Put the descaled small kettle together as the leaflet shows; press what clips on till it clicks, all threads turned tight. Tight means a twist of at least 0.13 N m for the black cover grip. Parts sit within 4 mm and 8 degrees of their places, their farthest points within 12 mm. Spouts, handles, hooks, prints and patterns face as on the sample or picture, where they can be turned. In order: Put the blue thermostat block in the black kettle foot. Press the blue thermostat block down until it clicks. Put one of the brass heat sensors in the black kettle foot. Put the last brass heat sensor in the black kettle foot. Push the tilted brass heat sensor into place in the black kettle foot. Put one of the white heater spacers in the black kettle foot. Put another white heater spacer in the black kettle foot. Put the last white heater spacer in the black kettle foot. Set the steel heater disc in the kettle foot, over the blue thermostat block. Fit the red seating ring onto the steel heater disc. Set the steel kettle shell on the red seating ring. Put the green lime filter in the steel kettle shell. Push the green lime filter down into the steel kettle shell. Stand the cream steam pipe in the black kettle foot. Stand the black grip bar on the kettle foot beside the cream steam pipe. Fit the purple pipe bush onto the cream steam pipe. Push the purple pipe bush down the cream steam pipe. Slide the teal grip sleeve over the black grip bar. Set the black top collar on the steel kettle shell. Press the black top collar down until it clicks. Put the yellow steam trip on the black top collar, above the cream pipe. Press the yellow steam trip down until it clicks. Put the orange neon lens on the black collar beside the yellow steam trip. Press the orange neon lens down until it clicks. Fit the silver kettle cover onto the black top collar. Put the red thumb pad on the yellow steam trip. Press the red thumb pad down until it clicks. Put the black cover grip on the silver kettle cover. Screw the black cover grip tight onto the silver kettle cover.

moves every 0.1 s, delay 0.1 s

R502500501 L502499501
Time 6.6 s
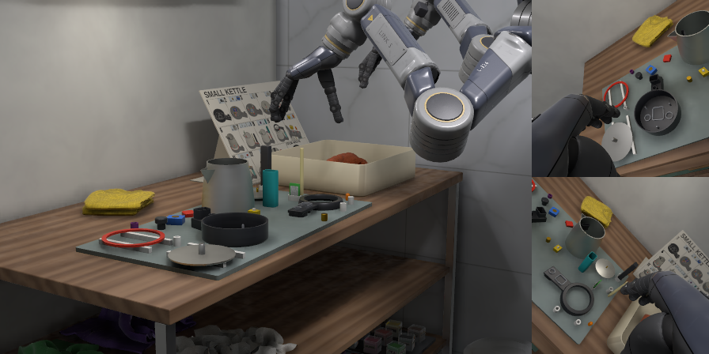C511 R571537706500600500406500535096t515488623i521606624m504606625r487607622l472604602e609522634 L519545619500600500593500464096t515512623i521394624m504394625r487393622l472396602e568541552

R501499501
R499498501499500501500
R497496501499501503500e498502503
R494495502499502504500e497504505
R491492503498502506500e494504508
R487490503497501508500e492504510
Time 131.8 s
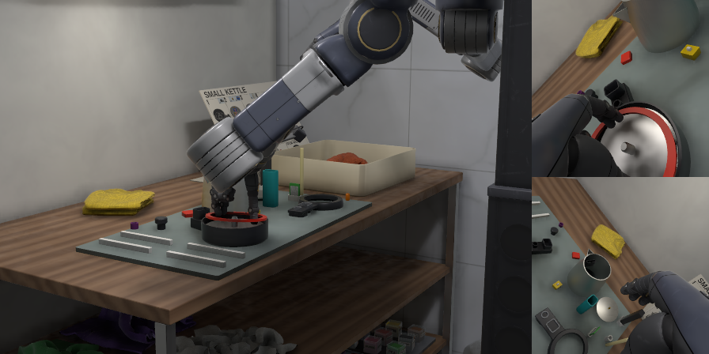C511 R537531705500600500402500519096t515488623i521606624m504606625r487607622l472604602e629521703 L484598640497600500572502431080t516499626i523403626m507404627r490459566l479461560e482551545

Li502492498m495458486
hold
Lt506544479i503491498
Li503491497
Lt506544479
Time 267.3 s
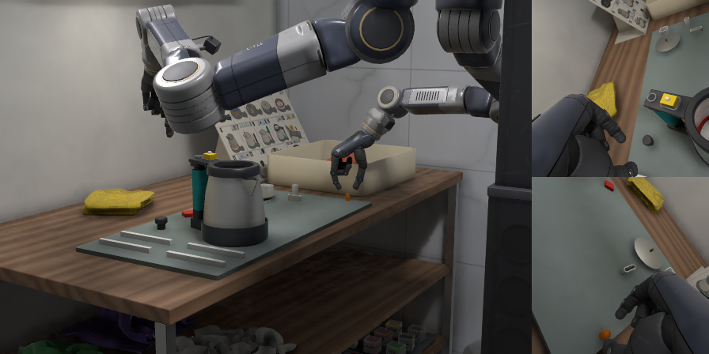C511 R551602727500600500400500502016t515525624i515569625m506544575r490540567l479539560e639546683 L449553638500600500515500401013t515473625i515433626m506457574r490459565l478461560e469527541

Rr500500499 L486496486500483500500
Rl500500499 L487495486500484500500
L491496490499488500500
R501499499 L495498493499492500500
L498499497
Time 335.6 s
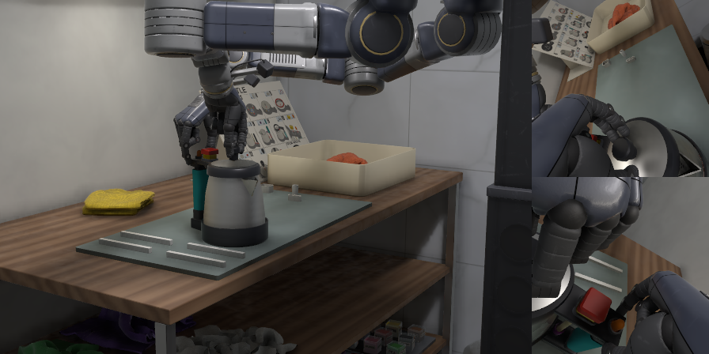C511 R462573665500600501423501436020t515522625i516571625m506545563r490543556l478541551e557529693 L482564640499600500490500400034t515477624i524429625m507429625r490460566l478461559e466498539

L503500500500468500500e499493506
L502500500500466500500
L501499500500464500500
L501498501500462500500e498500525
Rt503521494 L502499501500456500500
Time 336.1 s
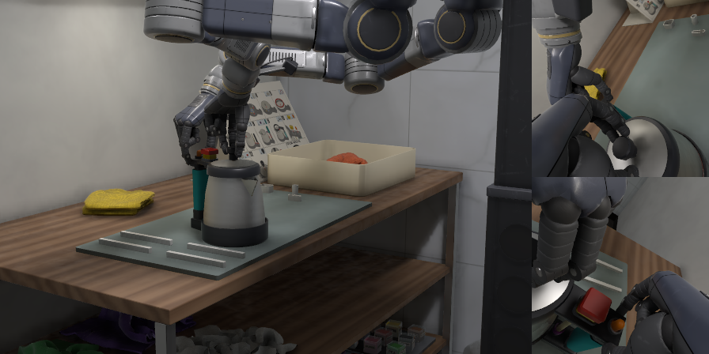C511 R462573665500600501423501436020t515522624i516571625m506545563r490543556l478541551e557528693 L483564640500600499552499415034t515477624i524429625m507429625r490460566l478461559e466496547

L501500501500449500500e502505550
L501500501500446500500
L501499501499447500500e511509556
L502499500499465500500
L502499499
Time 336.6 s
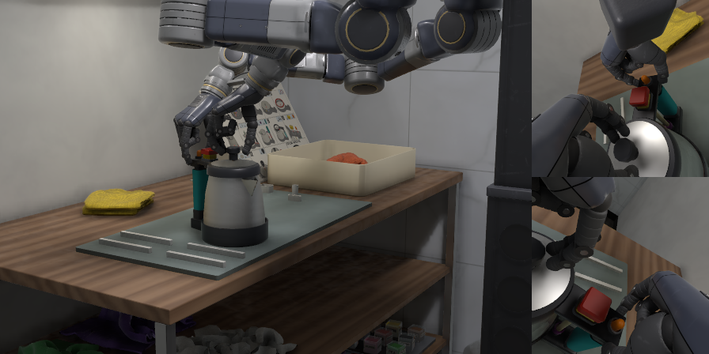C511 R462573665500600500423501436020t516522624i516571625m506545563r490543556l478541551e557528693 L483564641501600500599499485034t515477624i524429625m507429625r490460566l478461559e469499571

hold
hold
hold
hold
L501500500500499500500
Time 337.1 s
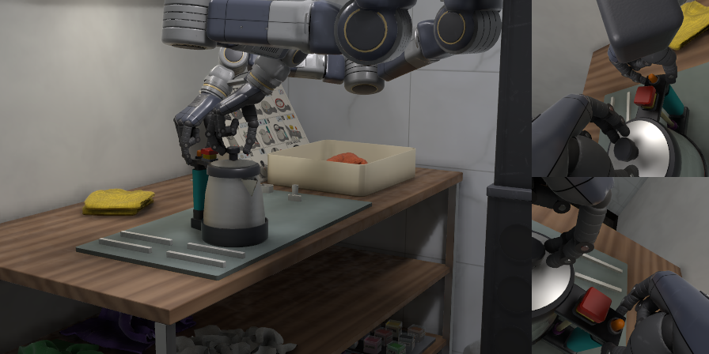C511 R462573665500600501423501436020t516522624i516571625m506545563r490543556l478541551e557528693 L483564641501600500599499487034t515477624i524429625m507429625r490460566l478461559e469499572

L501500500
hold
hold
Lt500497500i499504500m500504500
L500500499t500496500i499505500m500505500
Lt500496500i500505500m500505500
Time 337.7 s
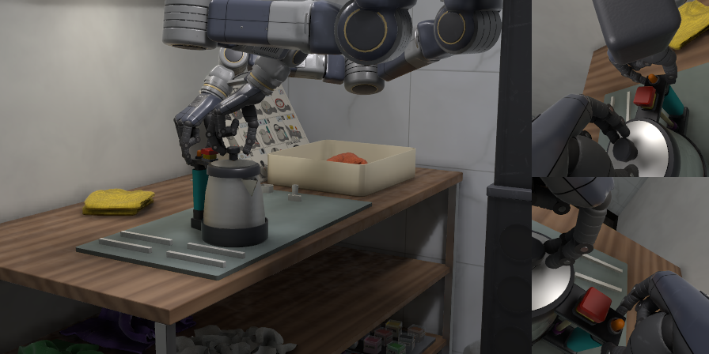C511 R462573665500600501423501436020t516522624i516571625m506545563r490543556l478541551e557528693 L483564641501600500599499488028t515475624i523432625m507432625r490460566l478461559e469500572

L500499499500504500500t500496500i500505500m500505500
L501500499500523500500t500497500i500505500m500501500e494493478
L501500499500544500500t500501500i500501500m500501500
L501500498501553500500t500494498i499503498m500504498r500500499l501500499e491494445
L501500497501554500500t501486496i499507498m499508497r500500497l501500497
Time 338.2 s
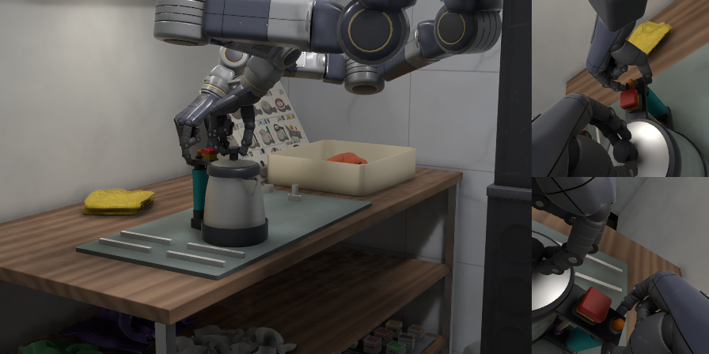C511 R462573665500600500423501436020t516522624i516571625m506545563r490543556l478541551e557528693 L482565641501600499578499438023t515473624i524435626m507435625r490460565l479461559e466497557

L501500498501548500500t502480494i499510497m499510496e500493458
L501500499501541500500t501482495r500500497l501500497e502488470
L501500500501537500500i498511497r500500497l501500498
L501500500501534500500i498511497l500500498
L500499500501532500500r500500497l500500498
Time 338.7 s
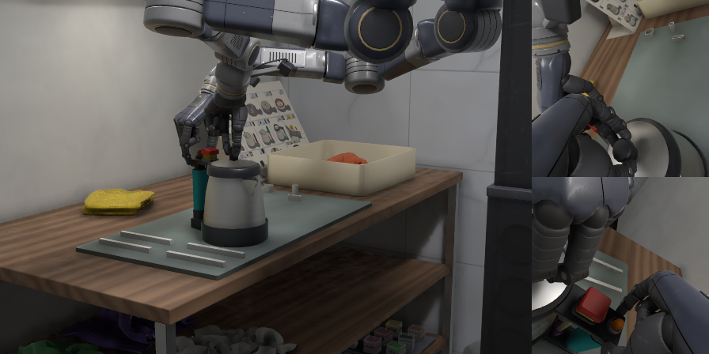C511 R462573665500600501423501436020t516522624i516571625m506545563r490543556l478541551e557528693 L482565641500600500512500401020t515471624i524435625m506436625r490460561l479461555e466494541

L500499499500531500500l500500498e499517497
Re498500499 L500500499500533500500r500499497l500499498e498523501
L501499500501537500500
L501499500501539500500
L501500500501544501500r500499499l500499499e499524528
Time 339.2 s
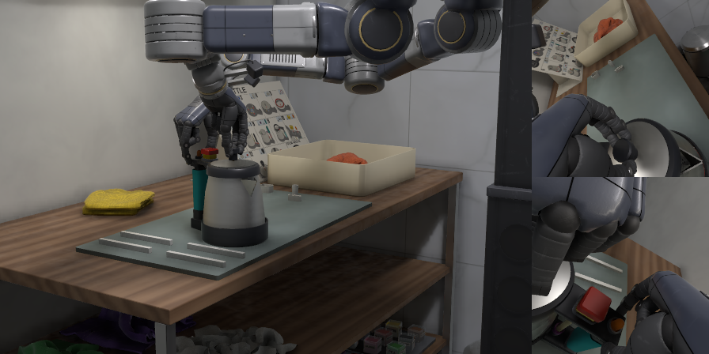C511 R462573665500600501423501436020t516522624i516571625m506545563r490543556l478541551e557528693 L482565641501600500450501414020t515471624i524435625m506436625r490459557l479460552e465507542

L501500500501551501500
L501499500500555501500e503508552
L501500500500555501500r500499499l500499499
L501500500500555501500e511493561
L501499500500555501500
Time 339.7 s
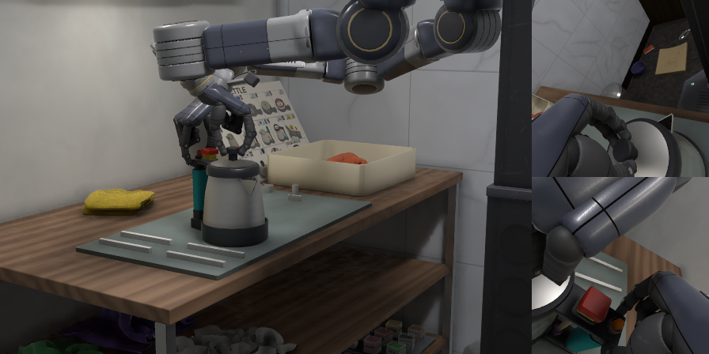C511 R462573665500600501423501436020t516522624i516571625m506545563r490543556l478541551e557528693 L482565641501600501400501496020t515471624i524435625m506436625r490458556l478458551e468510568

L501499500500539501500
L501499499500516500500
hold
hold
L501499499500500501500
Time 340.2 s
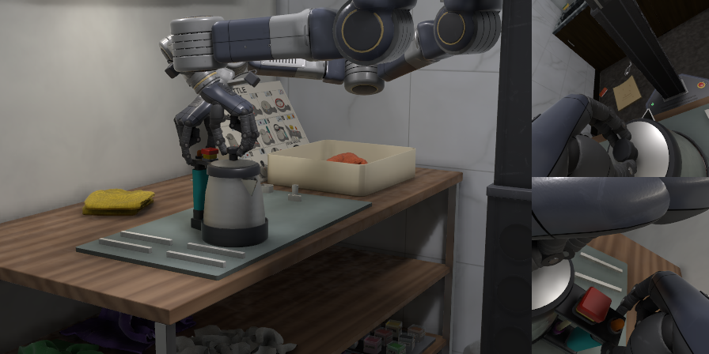C511 R462573665500600501423501436020t516522624i516571625m506545563r490543556l478541551e557528693 L482565641502600501405501530020t515471624i524435625m506436625r490458556l478458551e471509578

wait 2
L501499499
Lt500491498i499505499m500504499
Lt501500500i500501500m500501500
Lt500501500i500499500m500499500
Lt500502500i500497500m500497500
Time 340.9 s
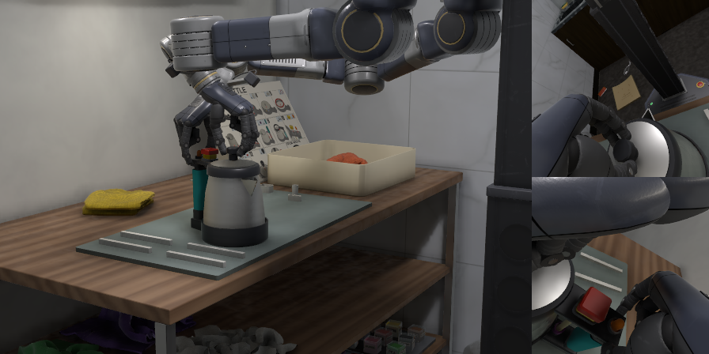C511 R462573665500600501423501436020t516522624i516571625m506545563r490543556l478541551e557529693 L482565641501600501405501530024t515473624i524434626m506434626r490458556l478458551e471509578

Lt500503500i500496500m500496500
Lt500504500i500496500m500496500
Lt500503500r500501502l500501501
Lm500498500r500503503l501502505
Lr500501506l500501503
Lr500501504l501501505
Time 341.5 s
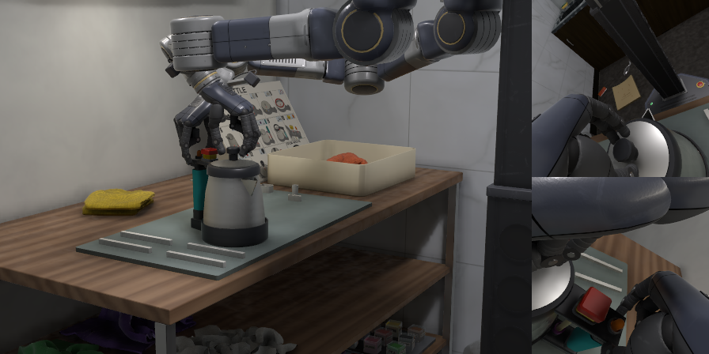C511 R462573665500600501423501436020t516522624i516571625m506545563r490543556l478541551e557529693 L482565641501600501405501530032t515477624i524429626m506430626r490460559l478460554e471509578

Lr500500503l501501504
Lr500500502
L501500498500488500500r500500502l500500502e496499492
L501500498500466500500r500500502l500500502
L500499498500450500500r500500502e486507451
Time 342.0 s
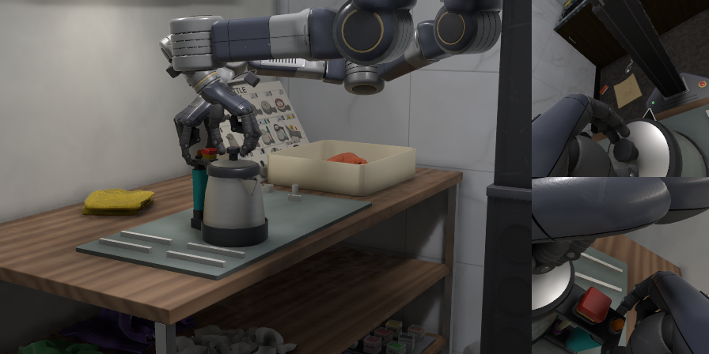C511 R462573665500600500423501436020t516522624i516571625m506545563r490543556l478541551e557528693 L482565641500600501401500516032t515477624i524429626m506429626r490460564l479461559e469510572

L500498497500446500500
L501498498500445500500r500500501e493502445
L502498499501445500500e496492450
L502498499501449500500
L503498500501455499500e500474472
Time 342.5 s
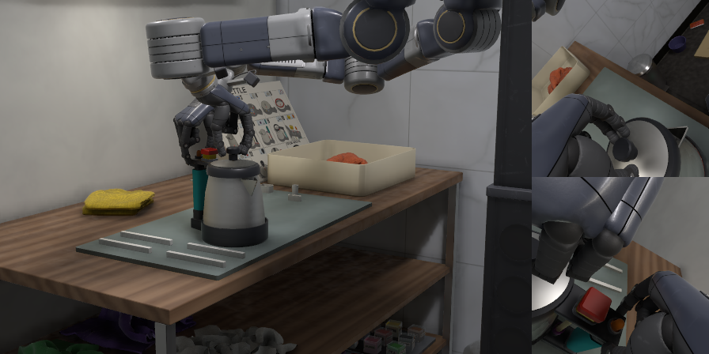C511 R462573665500600501423501436020t516522624i516571625m506545563r490543556l478541551e557529693 L482565640499600500434500425032t515477624i524429626m506429626r490460566l479461560e465507544

L502499500500459499500
L502500499500464500500e503458495
L502500500500469500500
L502498500500471500500
L503499500500471499500e504478511
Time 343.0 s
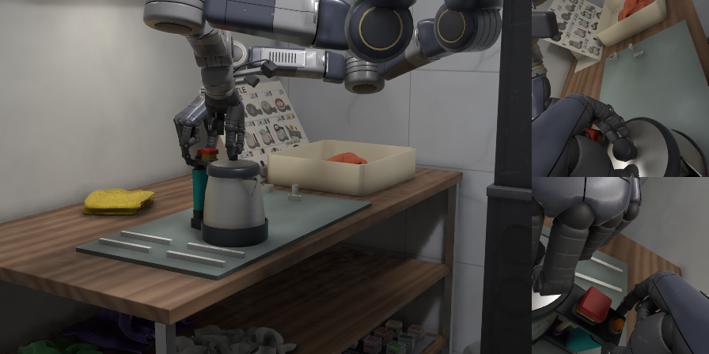C511 R462573665500600501423501436020t516522624i516571625m506545563r490543556l478541551e557528693 L482564640499600500497500400032t515477624i524429626m506429626r490460566l479461560e467485543

L503500500500469499500e498506507
L502499500500466500500e493529507
L500498501501464500500e493534513
L500499501500458500500
Rt501521495 L501500501499451500500
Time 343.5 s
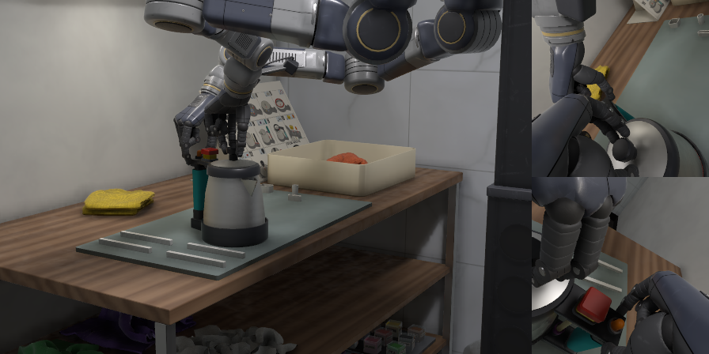C511 R462573665500600501423501436020t516522624i516571625m506545563r490543556l478541551e557528693 L482564640501600500556500417032t515477624i524429626m506429626r490460566l479461560e466495550

L502499501499446500500e506508557
L502500501499445500500e510502557
L502500500499461501500
L501499499499484501500
hold
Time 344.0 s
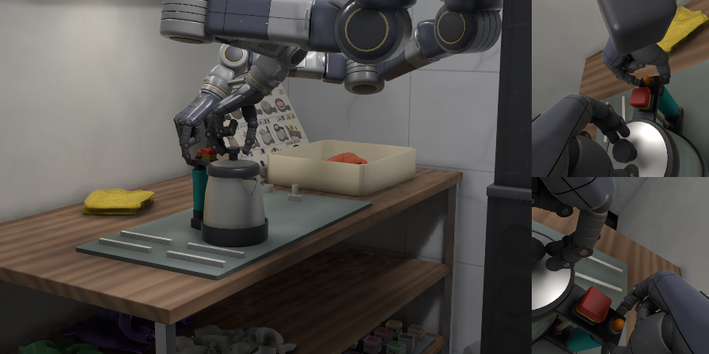C511 R462573665500600500423501436020t516522624i516571625m506545563r490543556l478541551e557528693 L483564641500600500599500486032t515477624i524429626m506429626r490460566l479461560e469497572

hold
L501500498
hold
Lt500496501i500506500m500506500
hold
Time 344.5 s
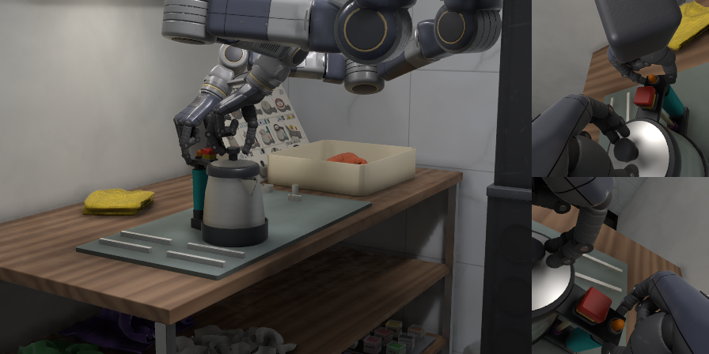C511 R462573665500600501423501436020t516522624i516571625m506545563r490543556l478541551e557528693 L483564641500600500599499486032t515477624i524430626m506429626r490460566l479461560e469497572

L501500499500499500500t500496500i500507500m500506500
Lt500494499i500502499m500501499
Lt500494499
Lt500494499i499506499m500504499l500500499
Lt501488497i498510498m500509498r500499498l500500497
Lt502481494i498514496m500512496r500500497
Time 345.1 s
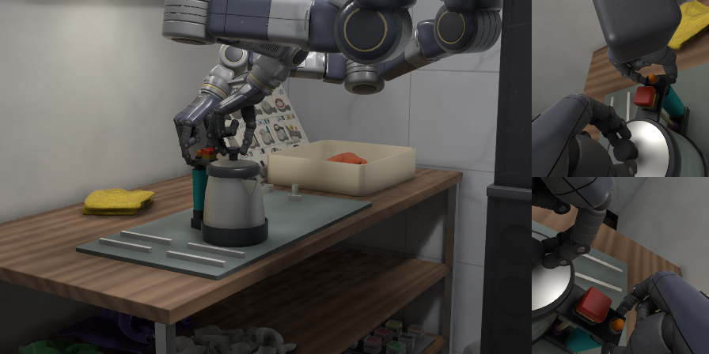C511 R462573665500600501423501436020t516522624i516571625m506545563r490543556l478541551e557528693 L483564641501600499599499487022t515471625i524434626m506434626r490460566l479461559e469497572

L501499499500507500500l501500497e498495493
L501500499500528500500r500500497l501499498
L501500499500546500500r500500497l501499498e490492454
L501500498501553500500l500500498e492492445
L501501498501553500500r500500497l500500498
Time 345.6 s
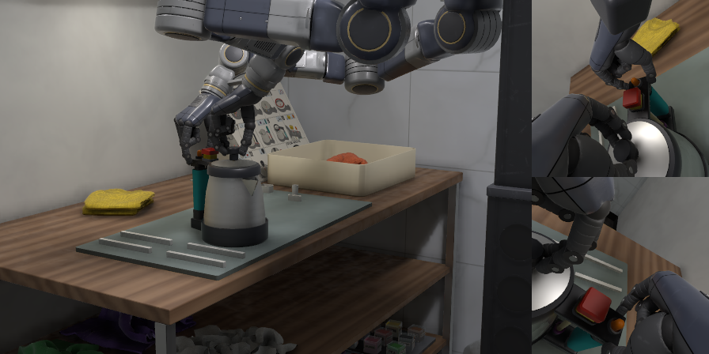C511 R462573665500600501423501436020t516522624i516570625m506545563r490543556l478541551e557528693 L483564641500600499582499443020t516471624i524436626m506436625r491460561l479460555e466494556

L501501498501546500500e500492460
L501501498500539500500r499499497l500499498e503486475
L501501499500535500500
L501500499501533500500
L500500499501531500500r500499499l500499499
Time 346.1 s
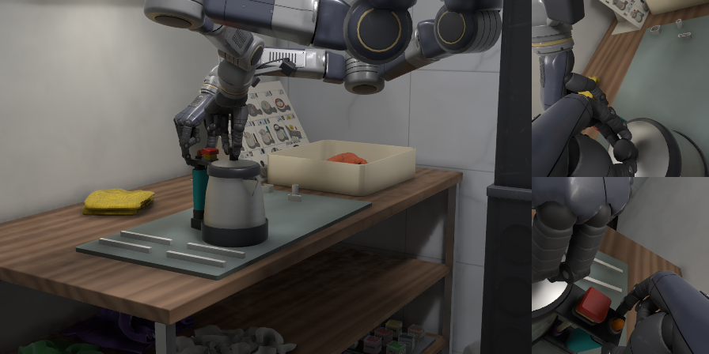C511 R462573665500600501423501436020t516522624i516571625m506545563r490543556l478541551e557528693 L482565641500600499517499402020t516471624i524436626m506436625r490459557l479459552e467490542

L500500499500530500500e498519496
L500500499500532500500
L500500499501536500500r500499499l500500499e496538505
L501500499501539500500
L501500500500545500500e499528527
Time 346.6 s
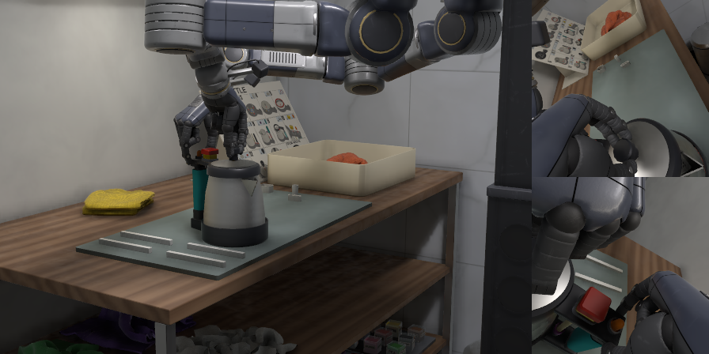C511 R462573665500600501423501436020t516522624i516571625m506545563r490543556l478541551e557528693 L482564640500600500457500410020t516471624i524436626m506436625r490458556l478458551e465506542

L501500500500551500500e500517542
L501500500501554501500
L501500500501555501500e507503555
L501500500500555501500
L501500500500554501500e516493558
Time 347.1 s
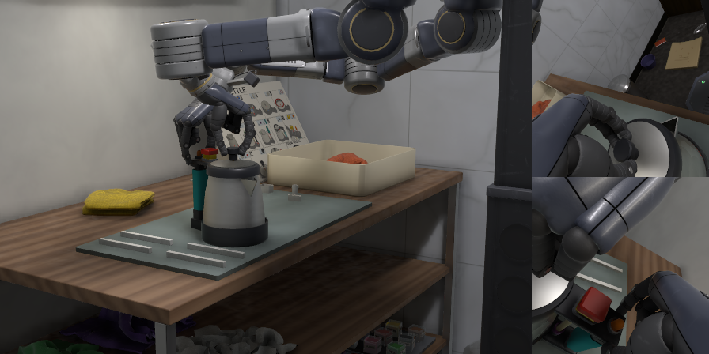C511 R462573665500600501423501436020t516522624i516571625m506545563r490543556l478541551e557528693 L482564641501600502401501485020t516471624i524436626m506436625r490458556l478458551e468510568

L501500499500538500500
L501500499499517500500
hold
L500500498500500501500
hold
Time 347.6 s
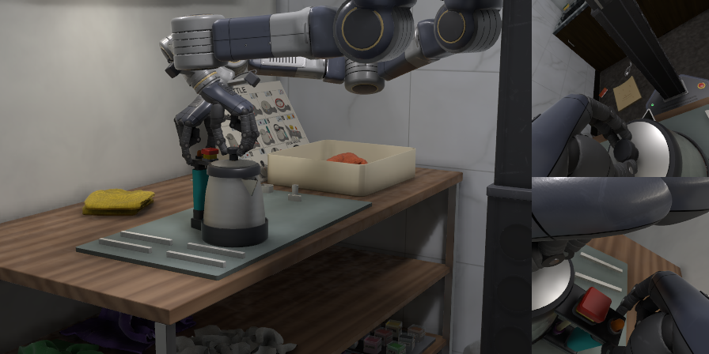C511 R462573665500600501423501436020t516522624i516571625m506545563r490543556l478541551e557528693 L482565641502600501405501530020t516471624i524436625m506436625r490458556l478458551e471509579

Lt501482494i498510497m500508497r500499500
Lt500492498i499504499m500504499
Lt500501500i500499500m500499500r500501500
Lt500502500i500498500m500498500r500501500
Lt500503500i500497500m500497500
Lt500504500i500497500m500497500
Lt500504500i500495500m500495500r500501502l500501501
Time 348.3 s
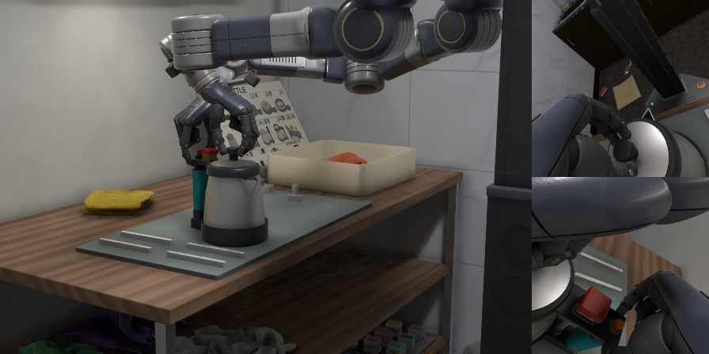C511 R462573665500600501423501436020t516522624i516571625m506545563r490543556l478541551e557528693 L482565641501600501405501530026t515474624i524433626m506433626r490458556l478458551e471509578

Li500497500r500501506l501502505
L502499499m500498500r500501505l500501504
Ll500500504
Lr500500502l501501504
Li499500500r500500502l501501504
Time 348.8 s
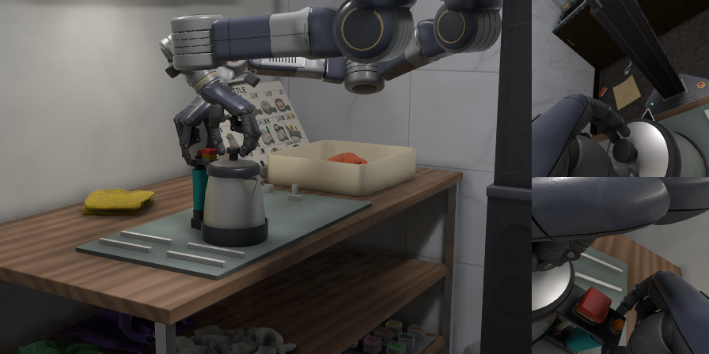C511 R462573665500600501423501436020t516522624i516571625m506545563r490543556l478541551e557528693 L482565641501600501405501530033t515477624i524429626m506429626r490459561l478460556e471509578

Lr500500502
R502499499 L501499500500484501500r500500502
L501499499500462501500r500500502l500500501e488505464
L501499497500449500500r500500502e485503450
L501498497500445499500
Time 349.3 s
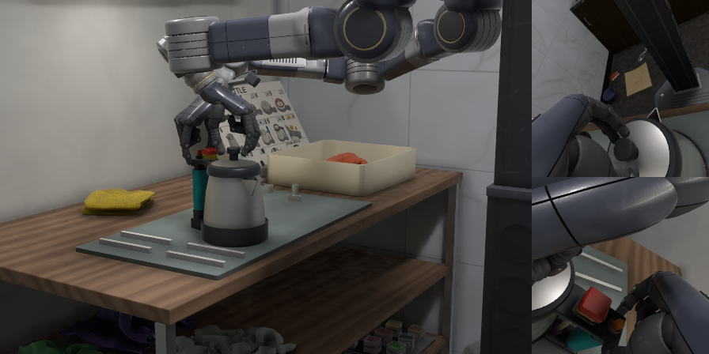C511 R462573665500600500423501436020t516522624i516571625m506545563r490543556l478541551e557528693 L482565641500600501400500493033t515477624i523429626m506429626r490460565l479461559e467510565

L501498498500445499500e493499447
Rt503521494 L502498499501445500500
L503499500501450500500e500483461
L503498500501456499500e502468475
Re499500499 L502499500500460500500
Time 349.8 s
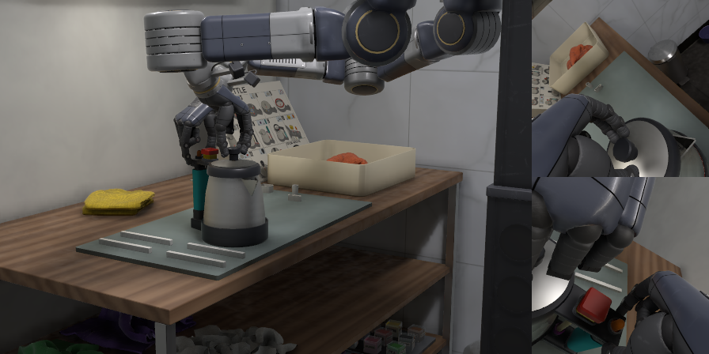C511 R462572665500600501423501436020t516522624i516571625m506545563r490543556l478541551e557529693 L482564641500600500450500413033t515477624i523429626m506429626r490460566l479461560e465501542

L502500499500465500500
L502498500501471500500
L502501500500473499500e507467513
L502500500500473499500e504482512
L503500500500471500500e498506509
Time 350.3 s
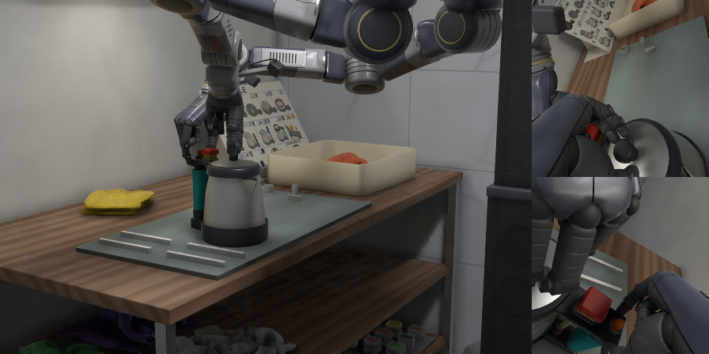C511 R462573665500600501423501436020t516522624i516571625m506545563r490543556l478541551e557528693 L482564641500600500508500400033t515477624i523429626m506429626r490460566l479461560e469481545

L502499500500467500500e493526508
L500498500500465500500e492534512
L500499500500460500500
L501499501500452500500
L502499501500446500500e505508554
